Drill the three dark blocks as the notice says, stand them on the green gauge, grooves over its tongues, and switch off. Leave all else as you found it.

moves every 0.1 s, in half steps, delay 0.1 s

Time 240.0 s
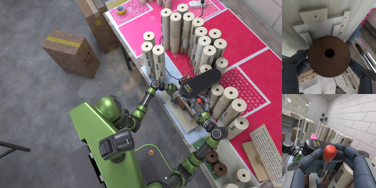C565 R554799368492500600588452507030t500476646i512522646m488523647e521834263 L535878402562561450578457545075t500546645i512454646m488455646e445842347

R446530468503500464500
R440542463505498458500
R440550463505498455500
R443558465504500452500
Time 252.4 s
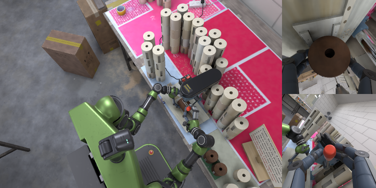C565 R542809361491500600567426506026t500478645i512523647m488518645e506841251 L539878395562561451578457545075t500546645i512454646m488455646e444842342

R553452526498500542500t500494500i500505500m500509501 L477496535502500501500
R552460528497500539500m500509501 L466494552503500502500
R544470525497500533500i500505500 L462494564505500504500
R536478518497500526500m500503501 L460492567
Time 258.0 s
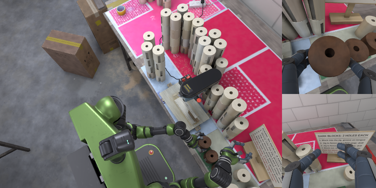C565 R605793292585542531534500406040t500471645i512528647m488528647e516840243 L565865315571571502504499400075t500546645i512454646m488455646e440843332

R497498500
hold
hold
hold
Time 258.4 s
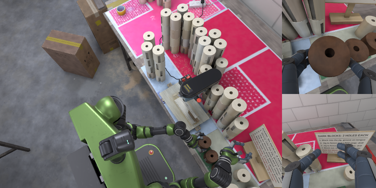C565 R605793292585542531534500406040t500471645i512528647m488528647e515840243 L565865315571571502504499400075t500546645i512454646m488455646e440843332

L498510499502500501500
L498524499
L498534499
L497536498
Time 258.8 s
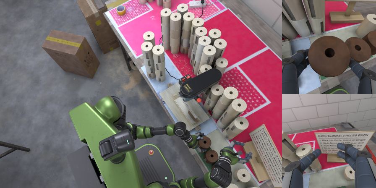C565 R605793292585542531534500406040t500471645i512528647m488528647e515840243 L565867315570571503504500400075t500546645i512454646m488455646e440843332

L496532499
L494530498
L494524498500500500500
L492522497
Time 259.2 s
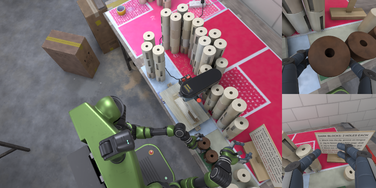C565 R605793292585542531534500406040t500471645i512528647m488528647e515840243 L565874315570571503504500400075t500546645i512454646m488455646e439843332

L494514498
hold
hold
hold
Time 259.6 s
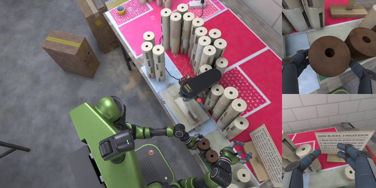C565 R605793292585542531534500406040t500471645i512528647m488528647e515840243 L564876314570571503504500400075t500546645i512454646m488455646e438843332

hold
hold
hold
Lt500472496i500523498m500523497
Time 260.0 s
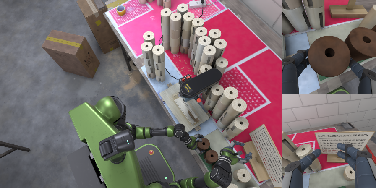C565 R605793292585542531534500406040t500471645i512528647m488528647e515840243 L564876314570571503504500400075t500546645i512454646m488455646e438843332

Lt500488500i500510500m500510500
Lt500501500i500499500m500499500
Lt500502500i500498500m500498500
Lt500503500i500497500m500497500
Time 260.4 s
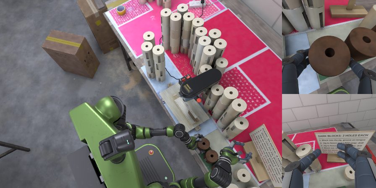C565 R605793292585542531534500406040t500471645i512528647m488528647e515840243 L564876314570571503504500400078t500548645i512453647m488453646e438843332

Lt500503500i500496500m500496500
Lt500505500i500496500m500496500
Lt500503500i500498500
hold
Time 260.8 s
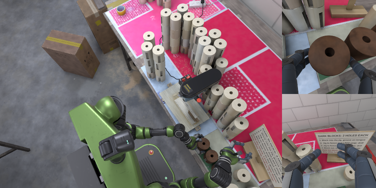C565 R605793292585542531534500406040t500471645i512528647m488528647e515840243 L564876314570571503504500400086t500552645i512449647m488449646e438843332

hold
hold
L490484500
L480462500
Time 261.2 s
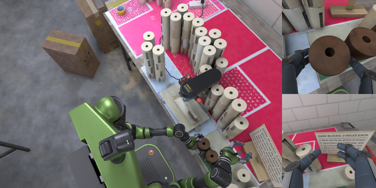C565 R605793292585542531534500406040t500471645i512528647m488528647e515840243 L564876314570571503504500400087t500552645i512448647m488448646e438843332

L465440503
L454428507499498502500t500502500i500498500m500498500
L443430527t500503500
L433440549500494503500i500498500
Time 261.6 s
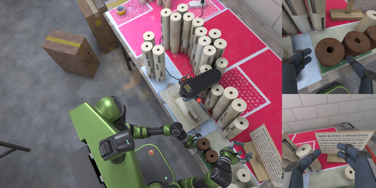C565 R605793292585542531534500406040t500471645i512528647m488528647e515840243 L558866315570572503505499400088t500553645i512448647m488448646e435843332

L425454573499492504500
L419464587501490506500
L417468595501490506500
L418470598501490506500
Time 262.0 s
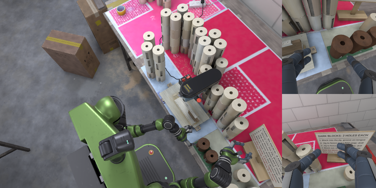C565 R605793292585542531534500406040t500471645i512528647m488528647e515840243 L545858328568573506509499400091t500555645i512447647m488447646e426843330

L421470601500490503500
L425468601502488501500
L430466605502488497500
L435462609504486495500
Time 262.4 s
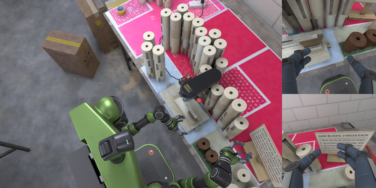C565 R605793292585542531534500406040t500471645i512528647m488528647e516840243 L532853345566574510515499401091t500555645i512447647m488447646e419841324

L439462610505486491500
L443460611506486489500
L448458614506486487500
L452456615507486485500
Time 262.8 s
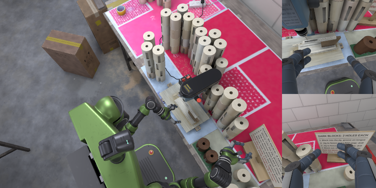C565 R605793292585542531534500406040t500471645i512528647m488528647e516840243 L522846364569570516523500403091t500555645i512447647m488447646e421841318

L456456618506484482500
L457456616508484481500
L457456616508484481500
L460454616509484479500
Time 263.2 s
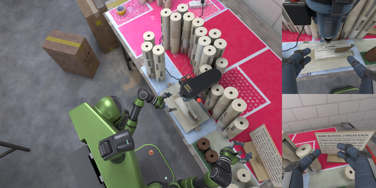C565 R605793292585542531534500406040t500471645i512528647m488528647e516840243 L514838385574562525531501405091t500555645i512447647m488447646e430842319

L462452616508484481500
L468450615506484482500
L489444611503486490500
L514438605500486497500
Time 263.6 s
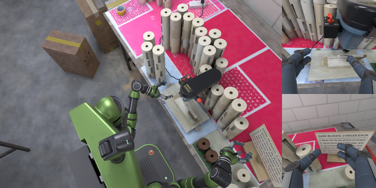C565 R605793292585542531534500406040t500471645i512528647m488528647e516840243 L509830405578552534539500408091t500555645i512447647m488447646e436843329

L548432591497488508500
L573430575493488515500
L593428560488490521500
L600430551487492523500
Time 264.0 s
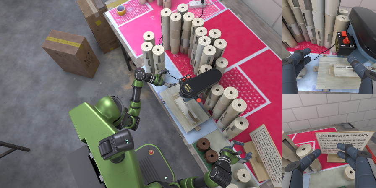C565 R605793292585542531534500406040t500471645i512528647m488528647e516840243 L517819421573557537546500411091t500555645i512447647m488447646e443841350

L598440544487494523500
L590458541491494521500
L574488533493496515500
L556520526
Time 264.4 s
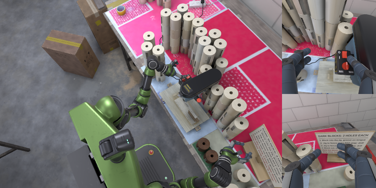C565 R605793292585542531534500406040t500471645i512528647m488528647e515840243 L532811429564568535549499413091t500555645i512447647m488447646e458833370

L535538517
L518538509
L508534503
L503530500
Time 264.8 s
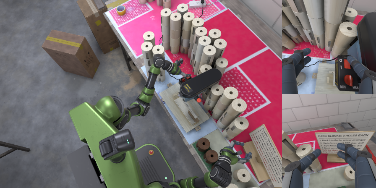C565 R605793292585542531534500406040t500471645i512528647m488528647e515840243 L540816433561571535550500413091t500555645i512447647m488447646e462831372

L498524499
hold
hold
hold
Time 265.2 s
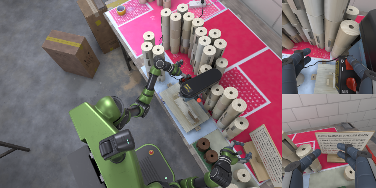C565 R605793292585542531534500406040t500471645i512528647m488528647e515840243 L541819433562570535550499414091t500555645i512447647m488447646e461832370

hold
L494484495
L486464492502502501500
L460454476506508492500
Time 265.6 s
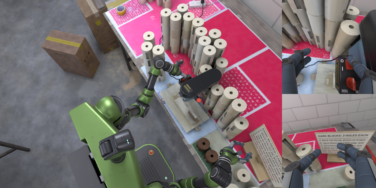C565 R605794292585542531534500406040t500471645i512528647m488528647e515840243 L541818433562571535550499414091t500555645i512447647m488447646e461832370

L433458462511512483500
L408470445514516473500
L397476440515516468500
L399482441515518468500
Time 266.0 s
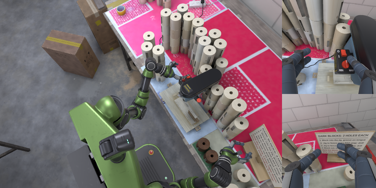C565 R605793292585542531534500406040t500471645i512528647m488528647e515840243 L529811426571561535544499410092t500555645i512447647m488447646e455834367

L408486445515516471500
L425490456511514476500
L443492465509510482500
L465494480
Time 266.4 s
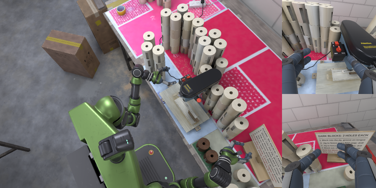C565 R605793292585542531534500406040t500471645i512528647m488528647e515840243 L514809417583545532536500407092t500555645i512447647m488447646e444840355

hold
hold
hold
hold
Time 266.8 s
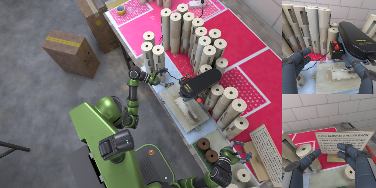C565 R605793292585542531534500406040t500471645i512528647m488528647e516840243 L511808416585543531534500406092t500555645i512447647m488447646e442841352

hold
L500498497
hold
hold
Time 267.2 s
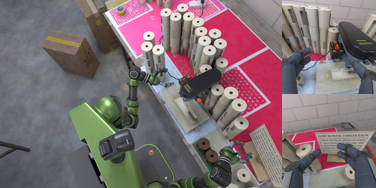C565 R605793292585542531534500406040t500471645i512528647m488528647e516840243 L511808416585543531534500406092t500555645i512447647m488447646e442841352

hold
hold
L497500498
hold
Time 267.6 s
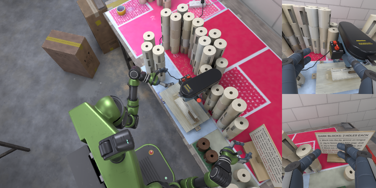C565 R605793292585542531534500406040t500471645i512528647m488528647e516840243 L512808416585543531534500406092t500555645i512447647m488447646e442841352

hold
hold
hold
hold
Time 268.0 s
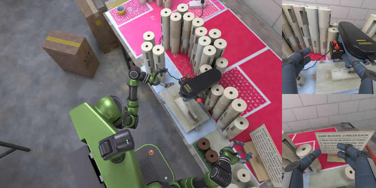C565 R605793292585542531534500406040t500471645i512528647m488528647e515840243 L511808416585543531534500406092t500555645i512447647m488447646e442841352

hold
hold
hold
hold
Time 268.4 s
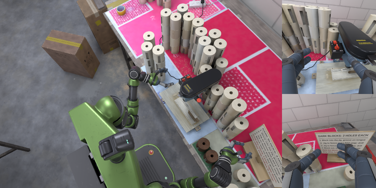C565 R605793292585542531534500406040t500471645i512528647m488528647e515840243 L511808416585543531534500406092t500555645i512447647m488447646e442841352

hold
hold
hold
hold
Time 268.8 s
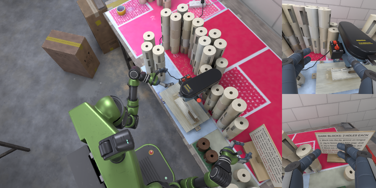C565 R605793292585542531534500406040t500471645i512528647m488528647e515840243 L511808416585543531534500406092t500555645i512447647m488447646e442841352

hold
hold
hold
hold
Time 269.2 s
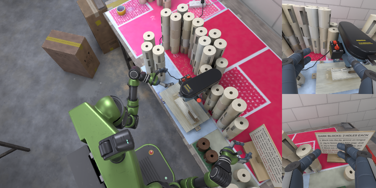C565 R605793292585542531534500406040t500471645i512528647m488528647e515840243 L511808416585543531534500406092t500555645i512447647m488447646e442841352

hold
hold
hold
hold
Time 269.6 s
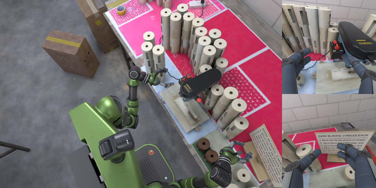C565 R605793292585542531534500406040t500471645i512528647m488528647e515840243 L511808416585543531534500406092t500555645i512447647m488447646e442841352

hold
hold
hold
hold
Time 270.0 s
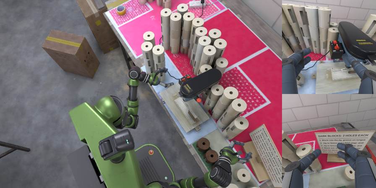C565 R605793292585542531534500406040t500471645i512528647m488528647e515840243 L511808416585543531534500406092t500555645i512447647m488447646e442841352

hold
hold
hold
hold
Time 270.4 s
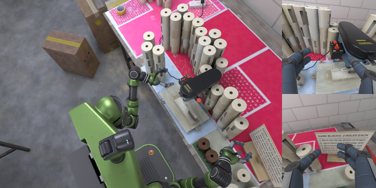C565 R605793292585542531534500406040t500471645i512528647m488528647e515840243 L511808416585543531534500406092t500555645i512447647m488447646e442841352

hold
hold
hold
hold
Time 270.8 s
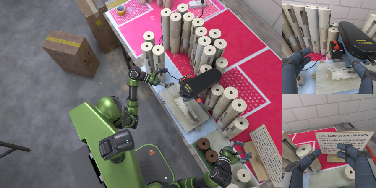C565 R605793292585542531534500406040t500471645i512528647m488528647e515840243 L511808416585543531534500406092t500555645i512447647m488447646e442841352

done
